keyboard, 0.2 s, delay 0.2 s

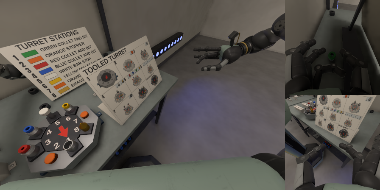R 293 263 411, -89 44 -7, -9 -2 100, 36, tips 0 -28 145, 23 102 129, 0 26 146, -23 103 129. L -558 407 571, 52 46 72, 81 -1 -59, 36, tips 0 28 145, 23 -51 147, 0 -26 147, -23 22 97. Base. Head -5 50. Camera 465, 0 77 64, 100 0 0

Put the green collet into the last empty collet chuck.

L> f8 x1
